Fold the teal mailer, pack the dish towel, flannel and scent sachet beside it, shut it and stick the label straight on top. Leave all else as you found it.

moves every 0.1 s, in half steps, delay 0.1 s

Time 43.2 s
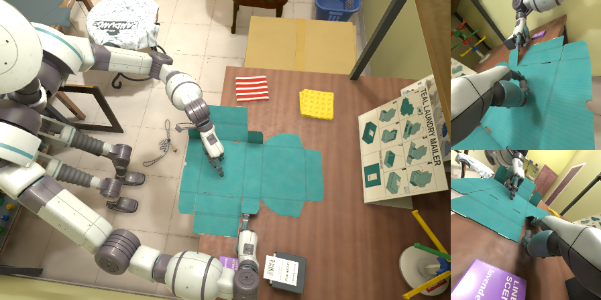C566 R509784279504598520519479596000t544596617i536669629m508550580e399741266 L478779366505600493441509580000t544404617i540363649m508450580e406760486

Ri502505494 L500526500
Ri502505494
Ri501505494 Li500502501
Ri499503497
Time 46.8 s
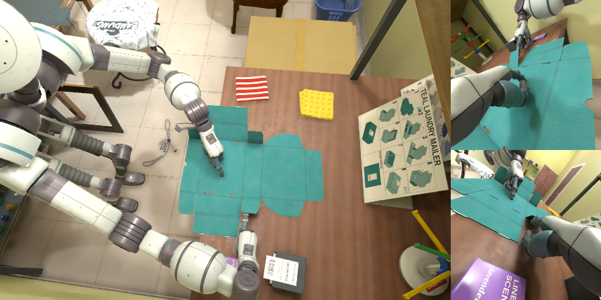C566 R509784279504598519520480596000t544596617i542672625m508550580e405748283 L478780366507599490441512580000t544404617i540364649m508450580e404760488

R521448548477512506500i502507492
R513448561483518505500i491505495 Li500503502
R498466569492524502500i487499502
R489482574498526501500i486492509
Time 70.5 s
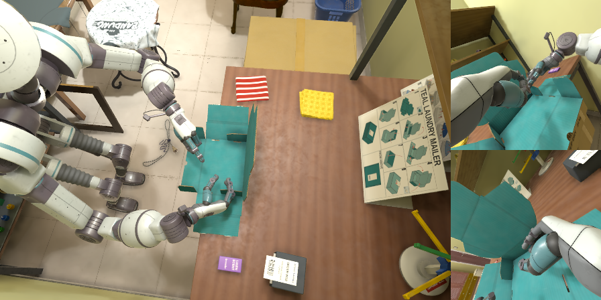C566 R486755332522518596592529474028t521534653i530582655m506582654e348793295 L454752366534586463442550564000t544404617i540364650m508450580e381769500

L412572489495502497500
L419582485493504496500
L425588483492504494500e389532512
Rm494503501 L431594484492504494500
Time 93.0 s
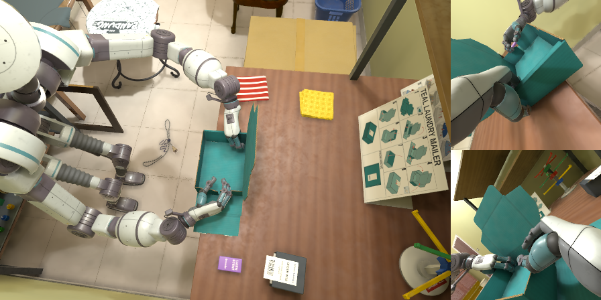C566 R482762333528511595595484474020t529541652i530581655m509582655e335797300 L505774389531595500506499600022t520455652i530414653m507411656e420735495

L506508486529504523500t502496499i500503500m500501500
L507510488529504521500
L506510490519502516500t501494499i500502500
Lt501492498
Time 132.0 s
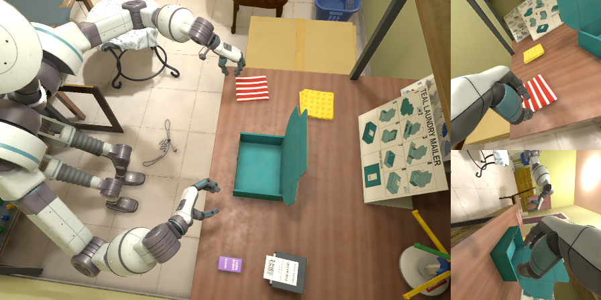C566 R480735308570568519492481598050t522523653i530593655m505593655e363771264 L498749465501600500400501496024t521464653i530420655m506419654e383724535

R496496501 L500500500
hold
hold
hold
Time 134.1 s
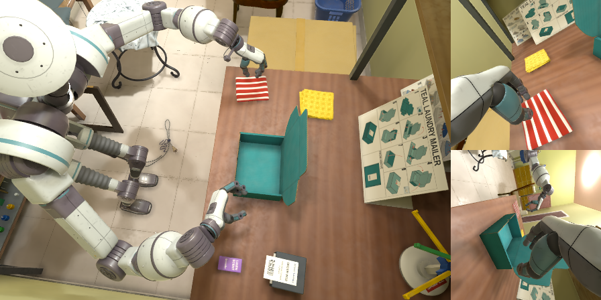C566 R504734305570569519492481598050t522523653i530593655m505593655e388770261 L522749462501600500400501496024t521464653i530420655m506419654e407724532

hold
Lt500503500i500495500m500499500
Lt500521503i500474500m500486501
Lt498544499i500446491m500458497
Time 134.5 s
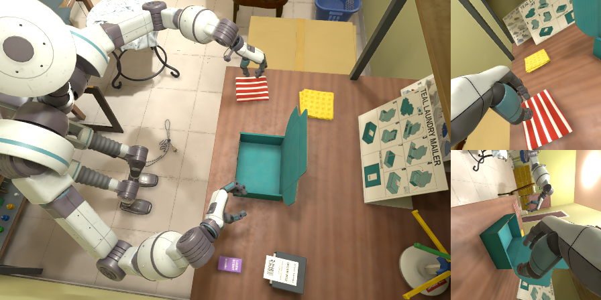C566 R504734305570569519492481598050t522523653i530593655m505593655e388770261 L522749462501600500400501496029t521466654i530417655m506418655e407724532

Lt499561487i500434479m500437486
Lt498555479i499455481m500441478
Lt501536479i499478487
Li500489492m500484489
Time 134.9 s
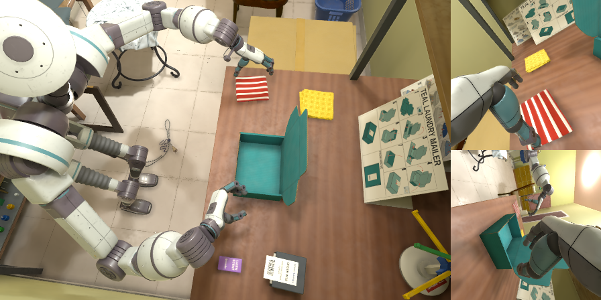C566 R504734305570569519492481598050t522523653i530593655m505593655e388770261 L522749462501600500400501496119t520534641i530348637m505350639e407724532

Lt502505494m500494495
Lt501502497
hold
Li500501501
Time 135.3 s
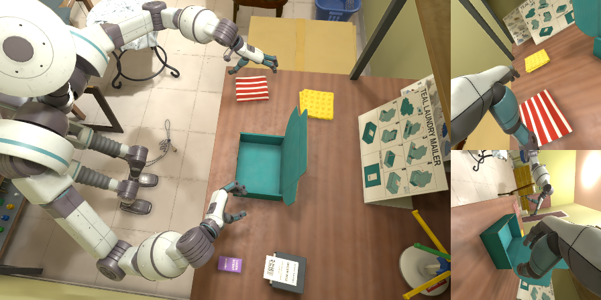C566 R504734305570569519492481598050t522523653i530593655m505593655e388770261 L522749462501600500400501496119t521544631i530340631m505340631e407724532

L501520502t500496502i500505504m500504504
L503550503t500495504i500505505m500505505
L504572505t500499501i500501501m500502502
L503574503t500496503i500503502m500501500
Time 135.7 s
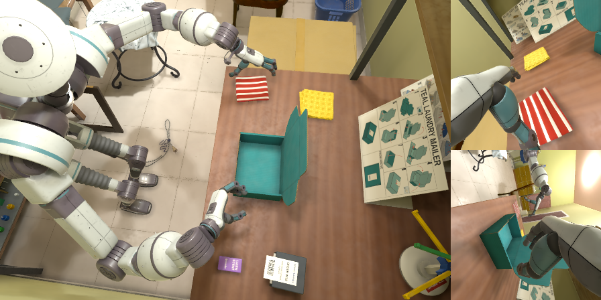C566 R504734305570569519492481598050t522523653i530593655m505593655e388770261 L523757463501600500400501496119t521541633i530344635m505344635e405727532

L501570502t500498501i500501501m500501501
L500568500t500496502i500503502m500501501
L500550500t500494504i500505503m500503502
L499526498t500501500i500499500m500501501
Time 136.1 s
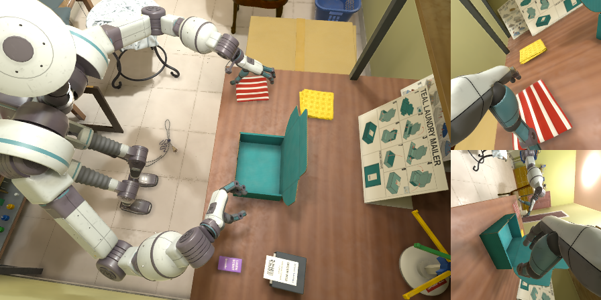C566 R504734305570569519492481598050t522523653i530593655m505593655e388770261 L523771463501600500400501496119t521536636i530348637m505345636e403731531

L500504500t500502499
Li500497498
hold
L500512500
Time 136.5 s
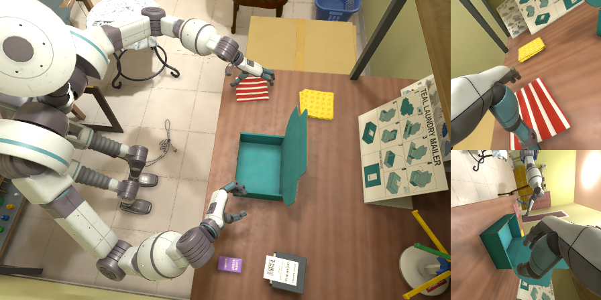C566 R504734305570569519492481598050t522523653i530593655m505593655e388770261 L523772463501600500400501496119t521538635i530345636m505345636e403731531

L500532500
L500548500e493510498
L500550500
L500536500499498498500
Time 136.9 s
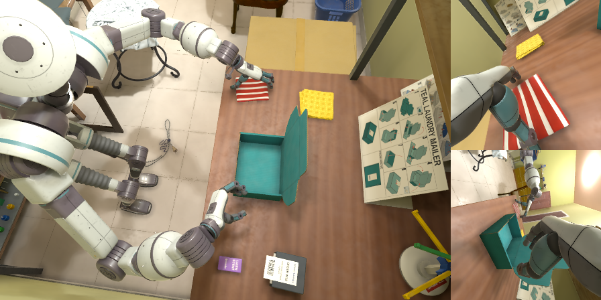C566 R504734305570569519492481598050t522523653i530593655m505593655e388770261 L523779463501600500400501496119t521538635i530345635m505345636e402733530

hold
L498506501500500500500
Lt501500500
hold
L500502500t500497505i500504504m500503504
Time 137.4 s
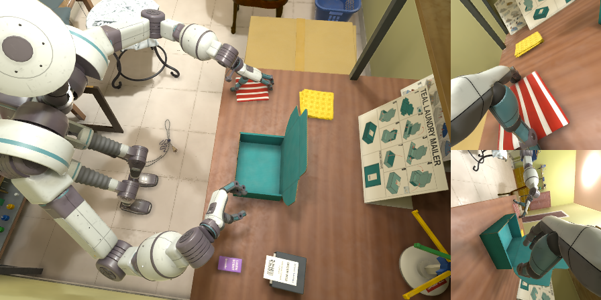C566 R504734305570569519492481598050t522523653i530593655m505593655e388770261 L523781463502600500400502496119t521539634i530345635m506345636e401734530

L500496500t500493507i500507506m500507506
L500492500t500489508i500510508m500510508
L500494500t500487508i500511508m500512509
L499494498i500511508m500513509
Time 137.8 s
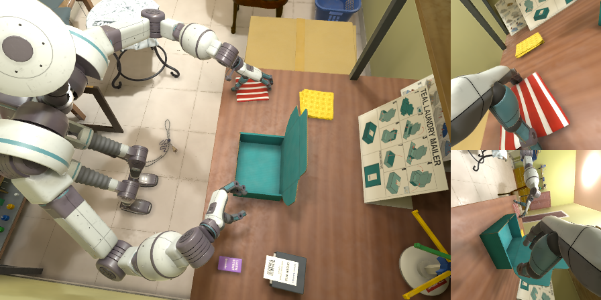C566 R504734305570569519492481598050t522523653i530593655m505593655e388770261 L523779463502600500400502496119t521531641i530356644m506352644e401733530

L498496499t500494504i500511507m500514508
L498498501t500496503i500511507m500515508
L498500501t500497502i500511506m500515506
L498500501t500496502i500512503m500516504
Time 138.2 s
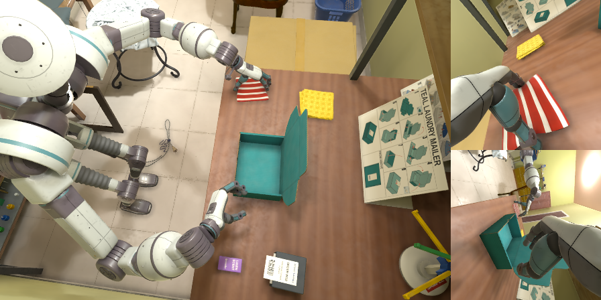C566 R504734305570569519492481598050t522523653i530593655m505593655e388770261 L523777463503600500400503496119t521524646i530368653m505362652e401733531

L498502501t500493503i500512502m500516502
L498502501t500491505i500509501
Lt500490505i500508500
Lt500489504i500509500m500509501
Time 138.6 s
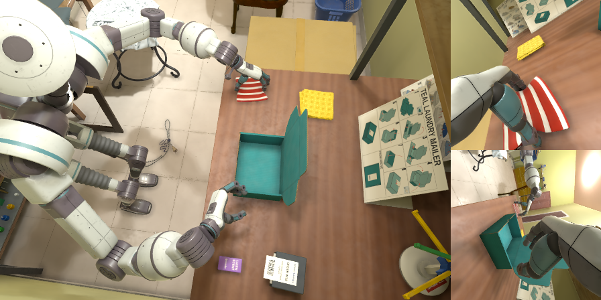C566 R504734305570569519492481598050t522523653i530593655m505593655e388770261 L523777463503600500400503496118t521517651i529382655m506374653e401732531

Lt500487502i500510500m500511501
Lt500488502i500511500m500513501
Lt500490501i500512500m500513501
Lt500489501i501512500m500513501
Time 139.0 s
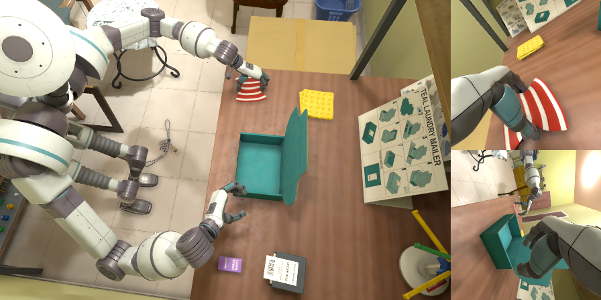C566 R504734305570569519492481598050t522523653i530593655m505593655e388770261 L523776463503600500400503496097t521507653i529394654m506384654e402732531

Lt500487500i501512500m500512500
Lt500486500i500512500m500512500
Lt501486500i500512500m500512500
Lt501486501i500512500m500511500
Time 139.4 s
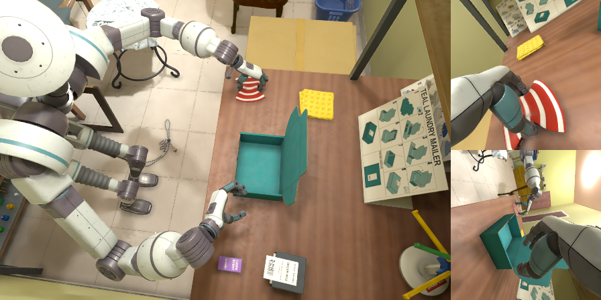C566 R504734305570569519492481598050t522523653i530593655m505593655e388770261 L523776463502600500400502496075t521497653i530405655m506398655e402732531

Lt501485501i500513500m500512500
L500510500t500486501i500514500m500512500
Lt500487500i500515499m500512500
Lt500501500m500512500
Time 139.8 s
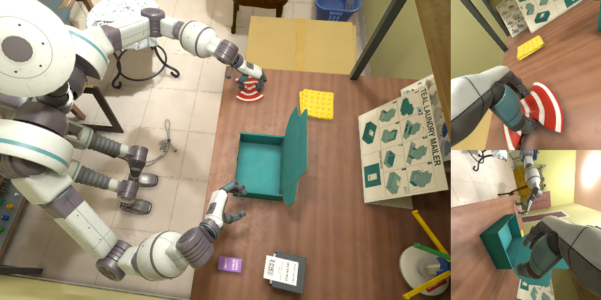C566 R504734305570569519492481598050t522523653i530593655m505593655e388770261 L523776463502600500400502496055t521489654i530415656m506411655e402732530

Li500511499m500513500
Li500509499m500513499
Lt501482499i500510497m500504498
Lt502467496i499518493m500504496
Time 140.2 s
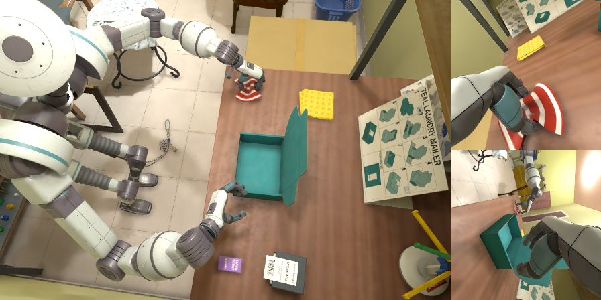C566 R504734305570569519492481598050t522523653i530593655m505593655e388770261 L523776463503600500400503496049t521492653i530423655m506423655e402732530

Lt503456493i499524491m501507496
L502510501t503463493i499518494m501510497
Lt502477494i500513496m500510498
Lt501486496i500511497m500509499
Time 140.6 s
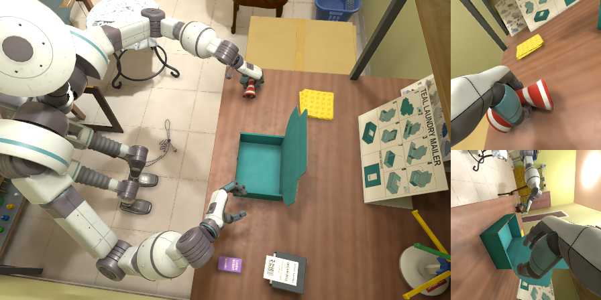C566 R504734305570569519492481598050t522523653i530593655m505593655e388770261 L523777463501600500400501496000t523456649i529442649m506432651e402732530

Lt502484495i499514496m500508499
L501498502m500507499
L501464502t501486496i497513496m500505500
L500422500t501490498i497509497m500503501
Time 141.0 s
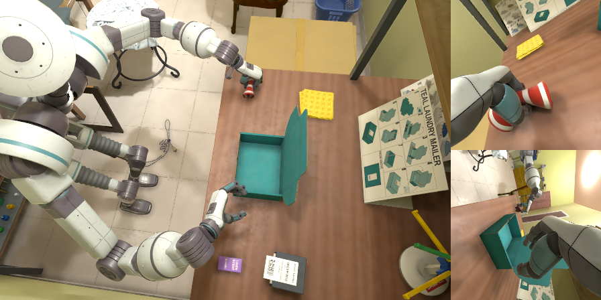C566 R504735305570569519492481598050t522523653i530593655m505593655e388770261 L523775463502600500400502496000t521457650i530445652m506441650e402732531

L500390500t501494499i499505498m500501502
L498388494t502496500i501502499m500500502e526466503
L501400475t502497500i500499500m500499502e537478492
L504416447501502502500t502498500i500497501
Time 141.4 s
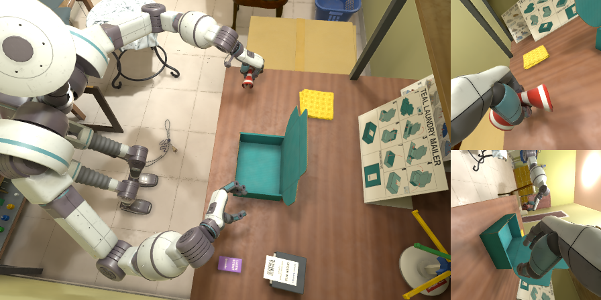C566 R504734305570569519492481598050t522523653i530593655m505593655e388771261 L523753462502600500400502496000t520461652i530446652m506442653e407726531

L505446420501504502500t501499500
L506474401500506500500i500496502m500499501
L505496391500506500500t501500501
L505500391500504500500i500497501
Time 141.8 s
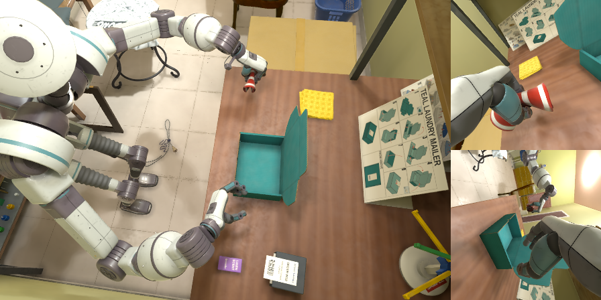C566 R504734305570569519492481598050t522523653i530593655m505593655e388771261 L524745443502600500400502499000t521462653i529442653m506440654e420731520

L505500391500504500500t501501500e562526431
L503500391500504500500i500499500e560520432
L503500391500506500500
L505502391500506500500
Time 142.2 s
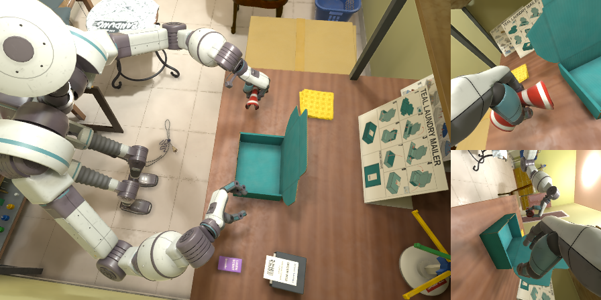C566 R504734305570569519492481598050t522523653i530593655m505593655e388771261 L525746420502600500400502503003t521464653i529440654m506440654e432736506

L505500391500504500500t500499500
L505500391500504500500
L505500391500506500500e549508420
L505502391e545504421
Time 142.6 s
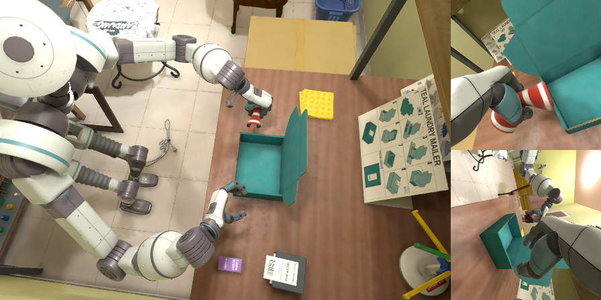C566 R504734305570569519492481598050t522523653i530593655m505593655e388771261 L526746397501600500400501506003t521464653i529440654m506440654e443739489

L505500391499504498500
L503502391499506498500
L505500391
L505500391500504500500
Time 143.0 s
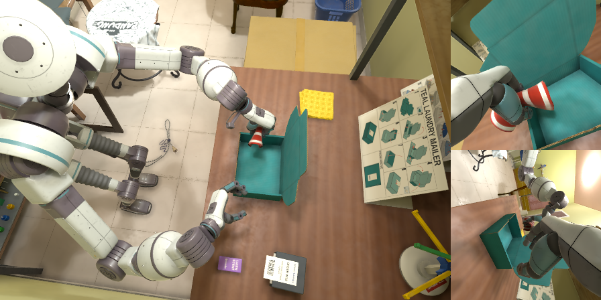C566 R504734305570569519492481598050t522523653i530593655m505593655e388770261 L528746375502600500400502509003t521464653i529440654m506440654e452740471

L505500391498506501500e532494412
L504500395e528490420
L502500431
L500500471499502498500
